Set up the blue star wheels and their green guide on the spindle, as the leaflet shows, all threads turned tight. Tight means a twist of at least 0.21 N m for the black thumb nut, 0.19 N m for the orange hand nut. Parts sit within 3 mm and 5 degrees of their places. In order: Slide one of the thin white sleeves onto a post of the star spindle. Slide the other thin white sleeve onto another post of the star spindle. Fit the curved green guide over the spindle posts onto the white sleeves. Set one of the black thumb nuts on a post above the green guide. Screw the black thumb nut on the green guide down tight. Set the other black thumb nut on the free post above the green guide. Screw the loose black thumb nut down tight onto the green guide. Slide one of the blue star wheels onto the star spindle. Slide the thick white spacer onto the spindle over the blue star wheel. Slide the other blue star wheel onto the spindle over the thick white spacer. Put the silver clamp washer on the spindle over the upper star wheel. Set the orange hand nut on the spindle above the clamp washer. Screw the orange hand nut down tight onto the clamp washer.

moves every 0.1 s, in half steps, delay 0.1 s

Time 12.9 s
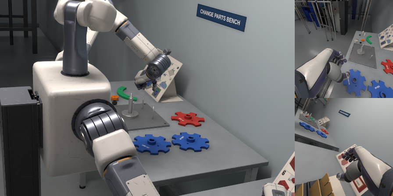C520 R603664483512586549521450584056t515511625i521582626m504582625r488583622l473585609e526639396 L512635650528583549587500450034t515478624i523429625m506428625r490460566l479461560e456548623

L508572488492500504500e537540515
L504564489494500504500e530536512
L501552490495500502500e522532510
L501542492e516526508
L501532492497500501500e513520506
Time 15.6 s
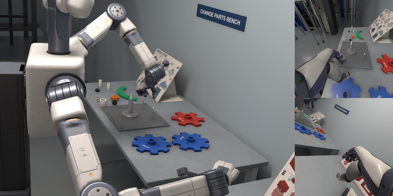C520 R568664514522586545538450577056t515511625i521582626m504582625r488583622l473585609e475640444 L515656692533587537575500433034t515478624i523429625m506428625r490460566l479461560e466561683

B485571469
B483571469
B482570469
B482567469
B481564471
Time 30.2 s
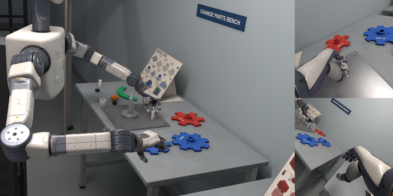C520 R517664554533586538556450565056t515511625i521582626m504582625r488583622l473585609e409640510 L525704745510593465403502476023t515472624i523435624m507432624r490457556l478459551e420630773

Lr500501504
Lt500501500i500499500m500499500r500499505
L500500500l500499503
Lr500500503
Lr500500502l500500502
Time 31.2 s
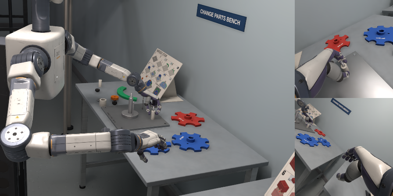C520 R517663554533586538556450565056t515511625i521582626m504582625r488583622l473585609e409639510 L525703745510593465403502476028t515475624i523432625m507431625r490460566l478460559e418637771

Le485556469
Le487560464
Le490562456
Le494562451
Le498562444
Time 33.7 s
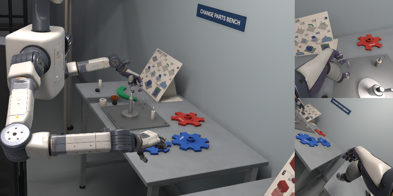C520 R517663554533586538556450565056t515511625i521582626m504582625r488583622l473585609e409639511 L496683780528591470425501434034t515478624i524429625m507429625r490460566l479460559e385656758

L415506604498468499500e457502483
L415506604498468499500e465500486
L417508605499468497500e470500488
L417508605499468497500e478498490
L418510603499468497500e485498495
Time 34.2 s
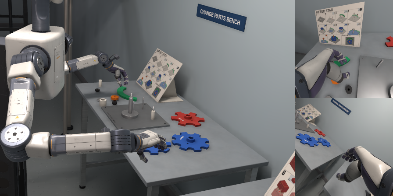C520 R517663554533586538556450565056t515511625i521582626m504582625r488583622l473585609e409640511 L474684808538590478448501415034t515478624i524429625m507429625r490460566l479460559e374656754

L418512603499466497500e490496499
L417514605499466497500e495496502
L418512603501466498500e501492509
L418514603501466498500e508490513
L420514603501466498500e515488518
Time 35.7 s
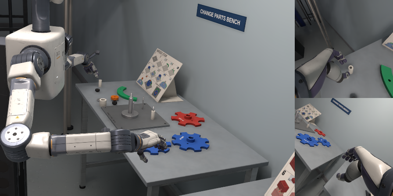C520 R517664554533586538556450565056t515511625i521582626m504582625r488583622l473585609e409640510 L427696873549586512524500403034t515478624i524429625m507429625r490460566l479460559e385648765

hold
L509514505
L517528506
L523536508
L523536508
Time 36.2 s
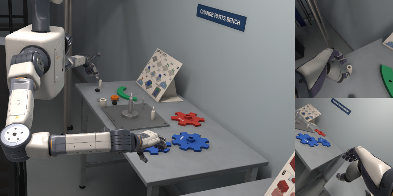C520 R516663554533586538556450565056t515511625i521582626m504582625r488583622l473585609e409640510 L429700874549587512524500403034t515478624i524429625m507429625r490460566l479460559e387647765

L517530506
L512522502
hold
hold
hold
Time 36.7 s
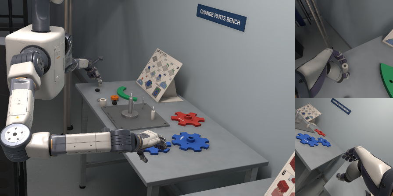C520 R517663554533586538556450565056t515511625i521582626m504582625r488583622l473585609e409640510 L433705875549586512524500403034t515478624i524429625m507429625r490460566l479460559e394646767

Lt500493500i500505500m499505500
Lt500488500i500512500m499511500
Lm500512500
Lt501496499i500502499m500502499
Lt501491497i499502498m500502498r500499498l500500498
Lt502484494i499505498m500505497r500500497
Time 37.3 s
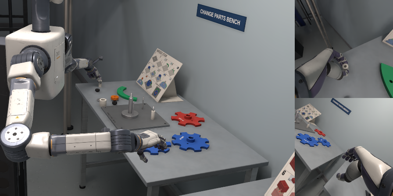C520 R517663554533586538556450565056t515511625i521582626m504582625r488583622l473585609e409640510 L432705875549587512524500403017t515469625i524438625m506437626r490460566l479460559e394646767

Lt501485495i499507498m500507497l500500497
Lr500500497
Lm499508497r500500497l501500498
Li499507498r500500497l501499498
Lr500500497l500499498
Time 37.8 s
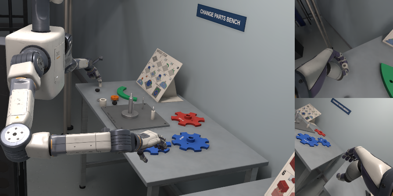C520 R517663554533586538556450565056t515511625i521582626m504582625r488583622l473585609e409640510 L432705875549587512524500403014t515466623i524437625m506436624r490460562l479460556e394646767

hold
L503492499500502500500r500499497l500500498
L506482496500506500500
L517470481502514501500l500499498
L533464461501522503500r499499499e465522477
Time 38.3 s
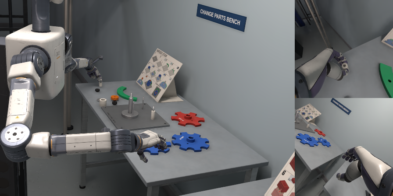C520 R517663554533586538556450565056t515511625i521582626m504582625r488583622l473585609e409640510 L433704875549587511522500403014t515466623i524438625m506437624r491459558l479459553e393646767

L548460440501526503500e461530472
L559460427499530502500e462526470
L566464419500530500500t500487496r500499499l500500499e465522473
L567468417500530500500e474518476
L567470417500530500500e479514480
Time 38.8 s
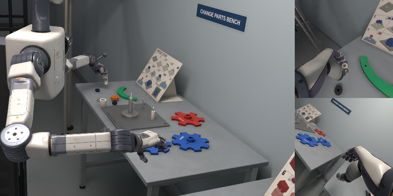C520 R517663554533586538556450565056t515511625i521582626m504582625r488583622l473585609e409639510 L447693857548587500497502400014t515466623i524438625m506437624r490458556l478458551e382654759

L569472418500530500500e486510487
L569474416499528502500e491508490
L571474417499528502500e494506492
L571474417500528500500e499504496
L569476418500528500500e503502499
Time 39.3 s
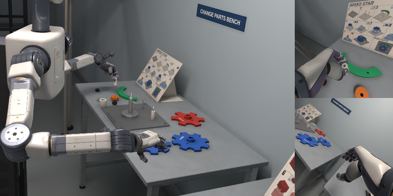C520 R517664554533586538556450565056t515511625i521582626m504582625r488583622l473585609e409639511 L463687837546588490475502403014t515466623i524438625m506437624r490458556l478458551e379656757

L569478418502528501500e506502502
L571476417502530501500e511500506
L569478416500528500500e516498508
L572480415500528500500e520496509
L569484416500528500500e524494510
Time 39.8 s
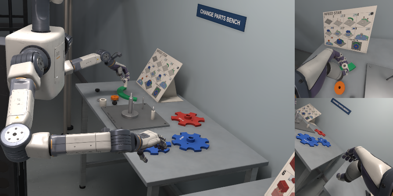C520 R517663554533586538556450565056t515511625i521582626m504582625r488583622l473585609e409640510 L481681814542589480451504413014t514466623i524438625m506437624r490458556l478458551e382656757

L569484418502530501500e527494514
L569484416502530501500e533492516
L569488416502530501500e537492515
L569492418501532498500
L562500426501532498500
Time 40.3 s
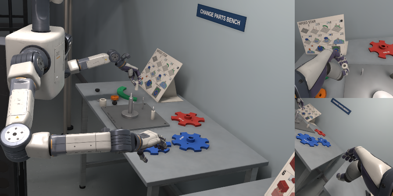C520 R517663554533586538556450565056t515511625i521582626m504582625r488583622l473585609e409639510 L499677792534590472430504428014t514466623i524438625m506437624r490458556l478458551e389654761

L544508447502526501500
L525514471502518501500
L510514489500510500500
L503510497
L500506500
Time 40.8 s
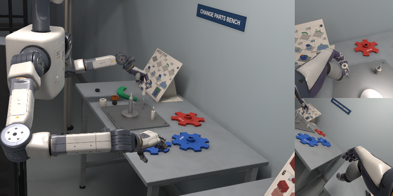C520 R517664554533586538556450565056t515511625i521582626m504582625r488583622l473585609e409639510 L509679780528590467417505444014t514466623i524438625m506437624r490458556l478458551e396652763

L500504500
hold
hold
hold
L500504500499500502500
L500508500501500504500
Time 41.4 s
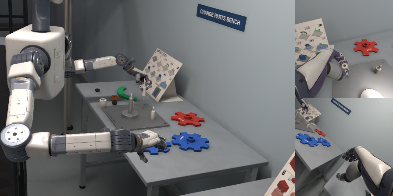C520 R517663554533586538556450565056t515511625i521582626m504582625r488583622l473585609e409639511 L509680780528590466417505444014t514466623i524438625m506437624r490458556l478458551e396652763

L502508501501500504500
L501508503
L500508500499500502500
L500510500
L500512500
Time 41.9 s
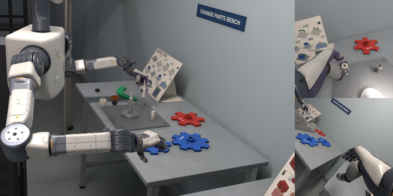C520 R517663554533586538556450565056t515511625i521582626m504582625r488583622l473585609e409639511 L509683780525591466417502444014t514466623i524438625m506437624r490458556l478458551e397652763

L500516500e501510492
L500532500e500516487
L500548500e501518484
L500560500e501518484
L500560500e501518484
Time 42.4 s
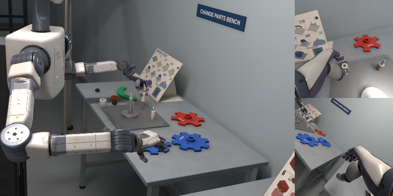C520 R517663554533586538556450565056t515511625i521582626m504582625r488583622l473585609e409639510 L509690780525591466417502444014t514466623i524438625m506437624r490458556l478458551e397655761

L500556500
L500546500e499504497
L500532500e497494508
L498518499e497490509
Le498492506
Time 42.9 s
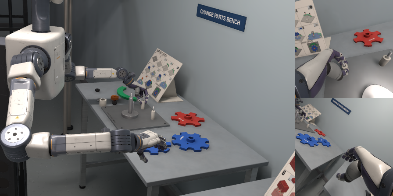C520 R517664554533586538556450565056t515511625i521582626m504582625r488583622l473585609e409640510 L509702780525591466417502444014t514466623i524438625m506437624r490458556l478458551e397657759

L500502500
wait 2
Lt500494498i499503499m500504499
Lt500499500i500500501m500501500
Lt500502500i500498500m500498500
Lt500504500i500496500m500496500
hold
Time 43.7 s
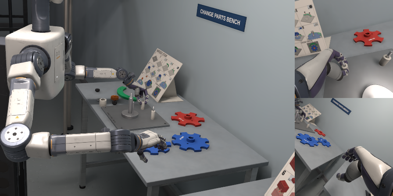C520 R516663554533586538556450565056t515511625i521582626m504582625r488583622l473585609e409639510 L509703780525591466417502444017t514468624i524437625m506435625r490458556l478458551e397656760

hold
Lt500503500r500500503l500501503
Li500499500r500501504
Lt501503500r500502507l501502506
Lt501502501i500499501m501499501
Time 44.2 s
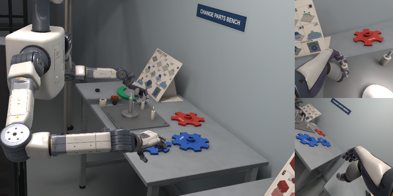C520 R517663554533586538556450565056t515511625i521582626m504582625r488583622l473585609e409639511 L509703780525591466417502444025t514473624i524433625m506433625r490458559l478459554e397656760

Lr500500504l500500503
Li500499500r500500502l500500502
Lr500500502
L500486500t500511500i500488500m500489500
L500464500t500512500i500488500m500488500r500500502l501500501
L499444502r500500501
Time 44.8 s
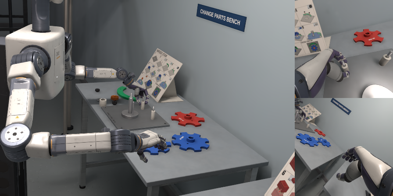C520 R517663554533586538556450565056t515511625i521582626m504582625r488583622l473585609e409639510 L509702780525591466417502444032t515476625i524430625m507429626r490460565l478461558e397656760

L503432503501500498500t500505500
L516426510502498488500i500499500e499490508
L533422522505494472500e506506496
L545416541506490458500e510516489
L552406558509486450500e510508495
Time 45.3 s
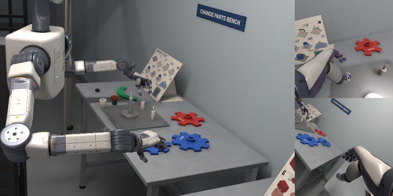C520 R517663554533586538556450565056t515511625i521582626m504582625r488583622l473585609e409640510 L514682783538587470420515442052t515487625i524420625m507420626r490460566l479461559e397653762

L545400571508482446500e504484514
L535396578505480443500e497470522
L520394577497478442500e499476516
L508394575484476444500e506498502
L495394576470474441500e511510493
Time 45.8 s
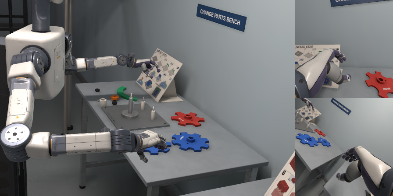C520 R517663554533586538556450565056t515511625i521582626m504582625r488583622l473585609e409639510 L524657800575563481443548433052t515487625i524420625m507420626r490460566l479461559e397649766

L483398579456476438500e513512492
L471404585446478435500e506496502
L460416590437480436500e504494508
L451432593432484439500e508500501
L446450594428488439500e509502499
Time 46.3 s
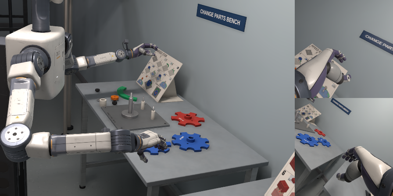C520 R517664554533586538556450565056t515511625i521582626m504582625r488583622l473585609e409639511 L520629822599506486485533407052t515487625i524420625m507420626r490460566l479461559e399648766

L446468589425492440500e509502499
L448482584422496443500e505496504
L449494580422500443500e500490506
L450500576422502443500e496482511
L452508570425502442500e496482511
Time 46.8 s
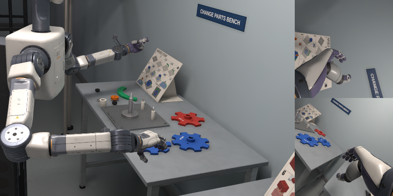C520 R517663554533586538556450565056t515511625i521582626m504582625r488583622l473585609e409639510 L504618848584447511490464407052t515487625i524420625m507420626r490460566l479461559e401647767

L454512567425502440500e494482511
L455520563425502440500e494484511
L456526559426502438500
L459532551428500439500
L463538546427500437500
